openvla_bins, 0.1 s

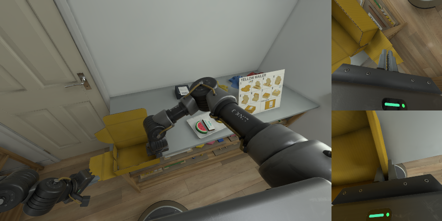R -49 243 685, -6 53 84, 96 -22 20, 9. L -329 323 553, 17 32 93, -62 77 -15, 4. Base. Head -11 46. Camera 1513, 0 -69 -72

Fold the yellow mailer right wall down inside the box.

128 128 128 128 128 128 9 124 135 127 137 139 141 9 128 128 128 128 128
